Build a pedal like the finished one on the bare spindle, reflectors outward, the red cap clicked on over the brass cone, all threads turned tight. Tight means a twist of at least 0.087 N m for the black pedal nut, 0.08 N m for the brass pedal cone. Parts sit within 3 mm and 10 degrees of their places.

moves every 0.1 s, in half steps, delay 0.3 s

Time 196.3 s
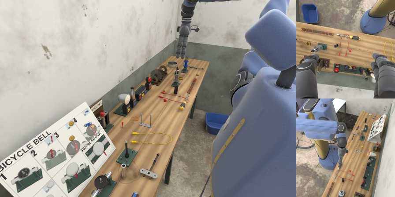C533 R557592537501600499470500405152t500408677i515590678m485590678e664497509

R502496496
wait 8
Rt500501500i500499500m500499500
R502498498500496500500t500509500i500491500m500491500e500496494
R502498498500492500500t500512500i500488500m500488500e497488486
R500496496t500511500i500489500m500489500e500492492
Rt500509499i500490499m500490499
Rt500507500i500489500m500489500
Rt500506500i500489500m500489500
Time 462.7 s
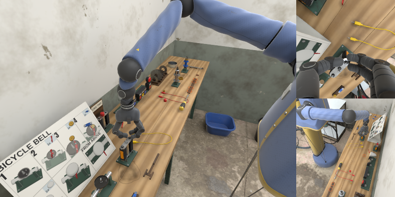C533 R478659406500600501598500522008t500484659i515512659m485516661e540515476

hold
hold
R502500496500490500500t500505500i500495500m500495500
R502502496500484500500
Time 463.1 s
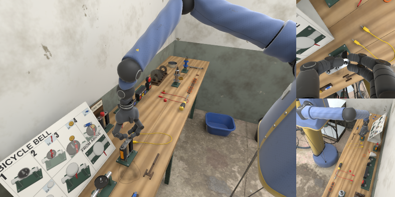C533 R478659407500600500586499551007t500484659i515514660m485515660e540512474

R502500496t500505500m500495500
R502498498500502500500t500500499i500499500m500499499
R502496498500522500500t500505496i500497498m500494496
R504494500500538500500t500511492i500493495m500489493
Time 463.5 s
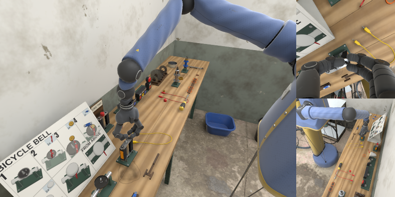C533 R478660406500600500583500556002t500487659i515511660m485513661e540512473

R504494498500528500500t500515489i500489493m500486491
Rm500485491
R502496498t500516489m500483490
Ri500496499
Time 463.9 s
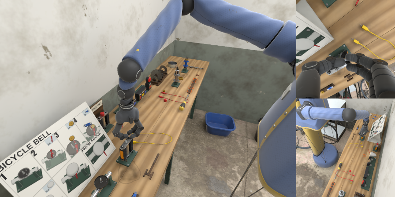C533 R478659406500600500590500544000t500488659i515507658m485513661e540514475

R502496498500504500500
R504496498500516500500t500516489i500495498m500482489
R506498496500524500500t500515490m500483491e500508504
R502498494500518502500t500511493i500493498
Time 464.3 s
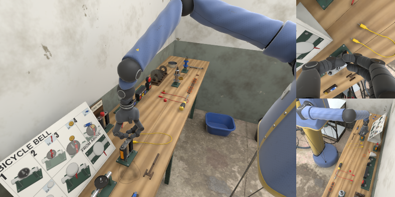C533 R478659406500600500592500540000t500488659i515502655m485514662e540514475

hold
Rt500511493
Ri500492497m500489494
R500498498t500511492
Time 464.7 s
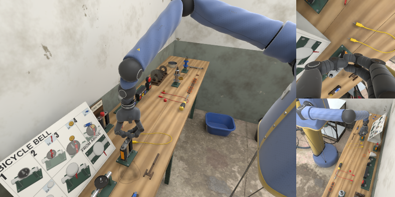C533 R479659407500600500596500528000t500495656i515503656m485506658e541515477

hold
Rt500512492i500491497m500489494
hold
R502498498
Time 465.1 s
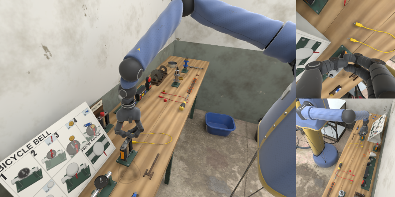C533 R479659407500600500596500528000t500495657i515503656m485505659e541515477

hold
Ri500491496
hold
Rt500511491i500492496
R498498494t500508493i500495497m500493495
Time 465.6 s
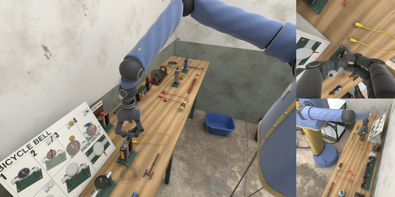C533 R479659408500600500596500528000t500495657i515503657m485504659e541515477

R497498490500498500500t500499497i500503500m500501498
R497498490t500489501i500512503m500509501
R497498490500498500500t500487502i500514504m500511501
R498498492502482500500t500487503
R498498494502456500500t500493502i500505502m500505501
R500496496500458500500t500499501
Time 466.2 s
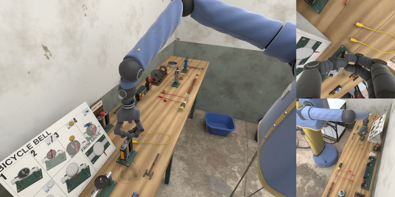C533 R479659407500600500596500529000t500490656i515508657m485508659e541515477

R502496498500480500500
Rt500502500i500499500m500499500
hold
Rt500501500i500499500
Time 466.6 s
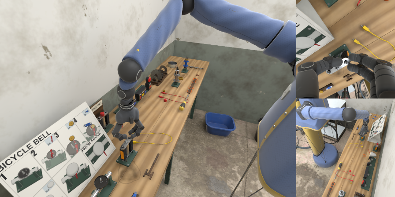C533 R478659406500600500586500551012t500481659i515516660m485515660e540513474

Rt500501500i500499500
R502498498
R502500498t500505500i500495500m500495500
R500502498500498500500
R500502498t500505500i500495500m500495500
R502500496500502500500t500500499i500495500m500499500
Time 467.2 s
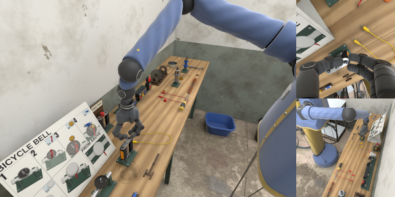C533 R478659406500600500586500551009t500483659i515515660m485514660e540512474

R502498498500516500500t500503498i500498499m500496498
R504496498500534500500t500509494i500494496m500491495
R504496498500532500500t500515490i500491493m500487492
R502498500500516500500t500516489i500490494m500485491e498504498
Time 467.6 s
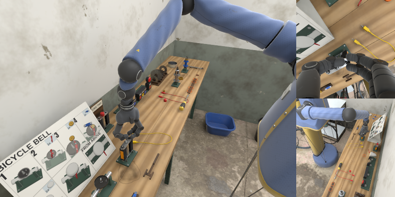C533 R478660406500600500587500550002t500486659i515509660m485512661e540513474

Rt500517489i500492496m500483490
Rm500482490
Rm500481490
R502498498500508500500t500517489i500495498m500480489
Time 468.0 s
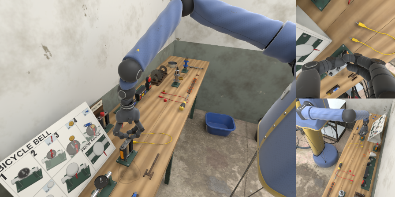C533 R478660406500600500594500534000t500488659i515501655m485513661e540514476

R504496500500522500500
R504496500500526500500
hold
R502498498502504500500
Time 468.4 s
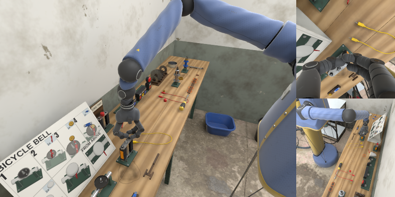C533 R478659406500600500595500532000t500488659i515501656m485514662e540514476

hold
hold
R502498498500510500500
R504496498500520500500t500518488i500495497m500479488
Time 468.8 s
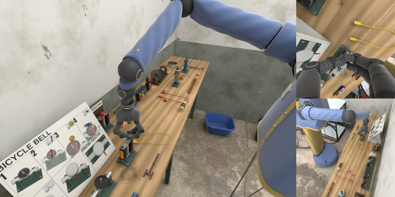C533 R479659406500600500598500521000t500488660i515500656m485513662e540516477

R504496498500514500500
R502498496
hold
R502498494
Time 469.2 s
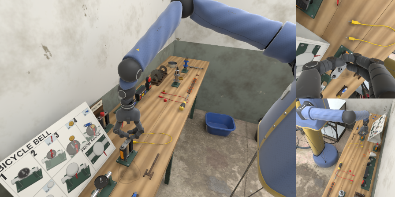C533 R479659407500600500599500512000t500489660i515501656m485513662e540516477

R502498496
Ri500494496m500479487
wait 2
Rt500516489m500482489
R502498494500496500500t500508495i500497498m500490494
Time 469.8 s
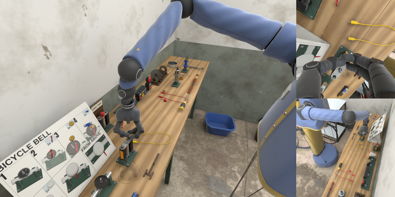C533 R479659407501600500599499511000t500489660i515501656m485513662e541517478

R502498494500492502500t500499500i500501500m500500501
R502498494500492502500t500498500i500502500m500502500
R502498494t500497500i500503500m500504500
R500498494500498500500t500496500i500504500m500505500
Rt500494499i500510501m500505499
Rt500496499i500510502m500501498
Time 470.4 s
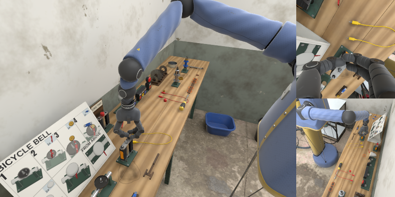C533 R479659407500600500599500515000t500489660i515501656m485512663e541516478

Rt500498499i500509503
Rm500498499
Ri500503502
R502484498t500497500i500505501m500502499
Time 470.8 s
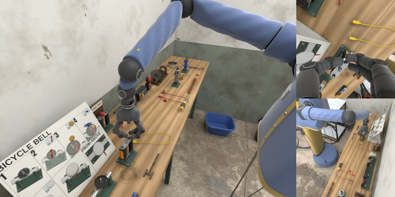C533 R479659406500600500599500516008t500483659i515509657m485517662e541516477

R502458498
R507438514t500496500i500505501m500504500
R519434545i500503500m500503500
R529450578500502500500e556462559
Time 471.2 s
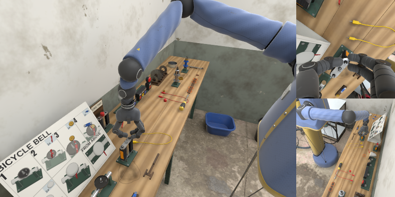C533 R479659406500600500599500516010t500482659i515514659m485516661e541516478

R537476604500506498500
R541494616500506498500
R542500620500504500500
R541498618502504500500e573496572
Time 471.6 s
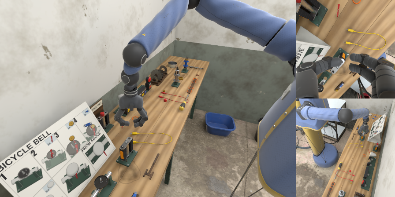C533 R482646417499600500599501515019t500479659i515519660m485520660e550506486

R541496616502506500500e570496562
R543496614e576498563
R545498617500504498500e578502561
R542496620502506498500e574508556
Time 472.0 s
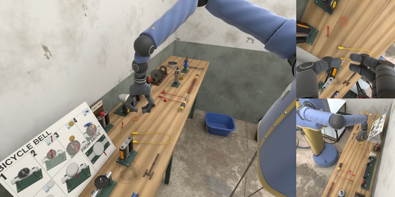C533 R492645444499600500599501512019t500478659i515520660m485520660e567505504

R539498618502506500500e575508551
R541498616502506500500e575506547
R543496616502506500500e575506543
R541496618502504500500e579530551
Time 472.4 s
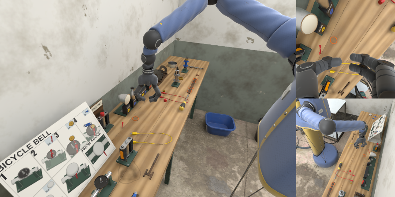C533 R501645471500600500600500508019t500478659i515520660m485520660e585505518

R542498620502504500500e588570563
R544498620502506500500e581562551
R546498619502506498500e572536536
R541494616502504500500e568540532
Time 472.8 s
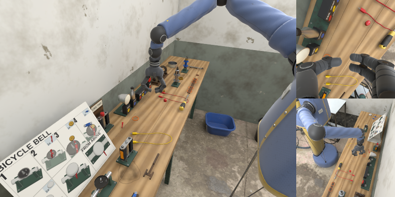C533 R511645497500600500600500504019t500478659i515520660m485520660e603508529

R541496616502504500500e560538526
R541498616502506500500
R541496618502506500500
R541506614502506500500
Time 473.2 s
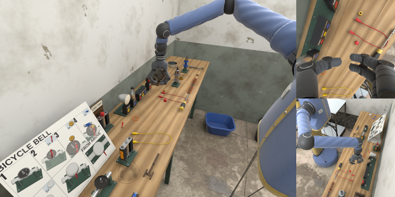C533 R520645525500600500600500500019t500478659i515520660m485520660e622519538

R539526606e516518507
R529552580502504500500e500528506
R513576541e488544507
R505584512e482556507
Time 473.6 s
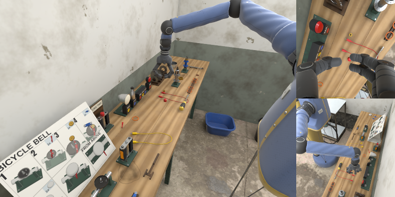C533 R528645548500600499600500496019t500478659i515520660m485520660e633523542

R502574500e486560507
R500556496e488550505
R502538496e490536503
R502520496e490520501
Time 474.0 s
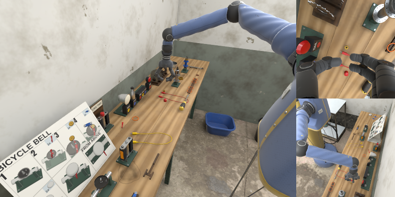C533 R534659564500600499600500494019t500478659i515520660m485520660e632531543

R502506496e494512500
Re492504499
R500496496
hold
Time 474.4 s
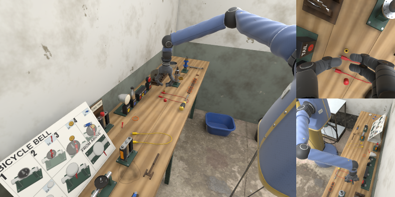C533 R534672564500600500600500494019t500478659i515520660m485520660e632538544

hold
hold
hold
hold
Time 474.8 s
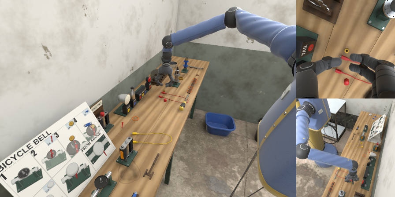C533 R534672564500600500600500494019t500478659i515520660m485520660e632538544

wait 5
R502514506e494530502
R501534512e488552503
R503546514
R503544512502500500500
R502534506
R500522498
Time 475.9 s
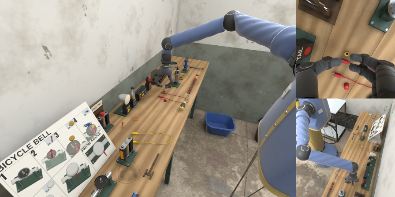C533 R534676565500600500600500494019t500478659i515520660m485520660e631543544

R502510496
hold
hold
R500498498
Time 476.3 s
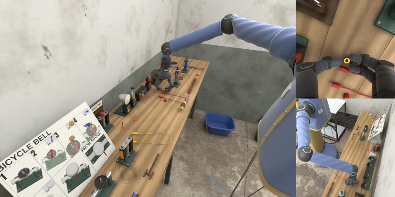C533 R534684567500600500600500494019t500478659i515520660m485520660e629547544

R500502498
R500506498
R500506498
R502506498
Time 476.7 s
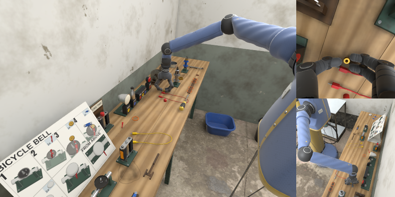C533 R534685567500600500600500494019t500478659i515520660m485520660e629548544

R502506496
R502496498
hold
hold
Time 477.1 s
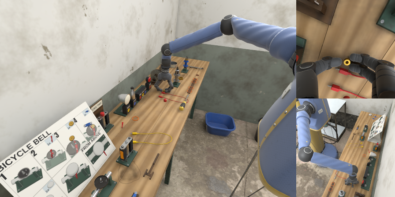C533 R534687567500600500600500494019t500478658i515520660m485520660e628549544

hold
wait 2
R502498496
R502502496
R502504496
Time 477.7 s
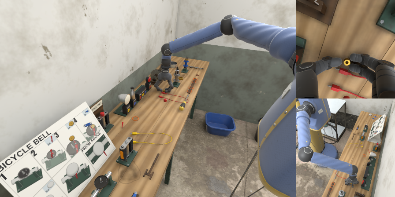C533 R534687567500600500600500494019t500478658i515520660m485520660e629549544

Rm500500501
hold
Ri500501501
hold
R502504498t500505501i500496501m500496501
R502506498
Rm500496500
R502508496t500503500i500496500m500496500
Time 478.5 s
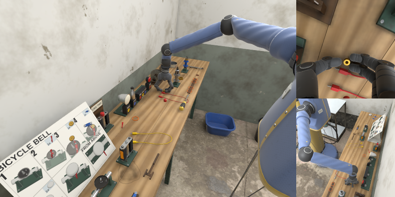C533 R534687567500600500600500494019t500478658i515520659m485520659e628549544

Rt500501498i500498499m500498499
Rt500507496i500493497m500493497
Rt500512493i500490495m500489495
R500506498t500513493i500490495m500489495
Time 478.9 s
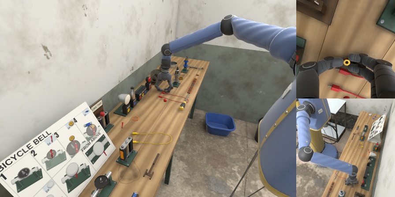C533 R534687567500600501600500494010t500483658i515515659m485516659e628549544

Ri500492497m500488496
Rt500510495i500494498m500490497
R502504496t500508496i500495499m500491498
Rt500507497i500496499m500492498
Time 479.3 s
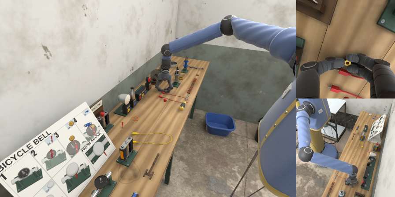C533 R534688567500600500600500494002t500487655i515511657m485514657e628549544

Rt500506498i500497500m500494499
R500484498t500504499i500498501m500495500
R502462496t500503499i500499501m500496500
R502430496t500502499i500499500m500496499
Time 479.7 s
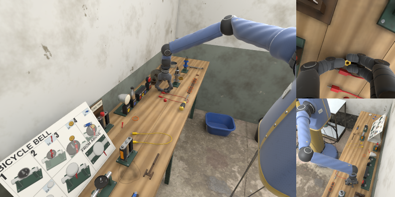C533 R534687567500600500600500494002t500487656i515511657m485513657e628549544

R502398496t500499500i500501500m500498499
R499378488m500499499e514452499
R494374474t500499500i500502500e504446496
R483390447
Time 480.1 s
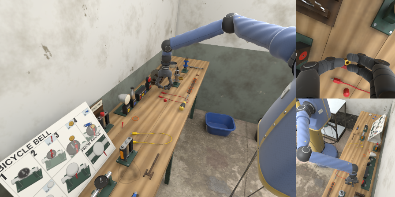C533 R534677567500600501600500494004t500486657i515512659m485514660e631546544

R469422414498504500500t500501500i500501500m500498499
R461458390498508500500t500502499i500499499m500497498
R458482376500508500500t500503499i500497499e455494491
R458494372500508500500m500497499e449496489
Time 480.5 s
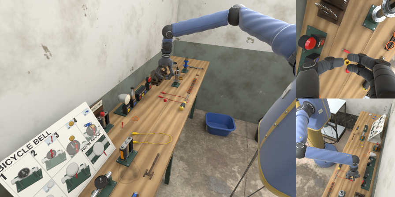C533 R531652559499600501600501494006t500485657i515513659m485514659e635534544

R458496374500508502500t500504498i500497499m500496499e449500489
R460498372498506502500e445502487
R460498372498506502500t500504499e437504484
R458496374498508502500t500503499m500497499e433502480
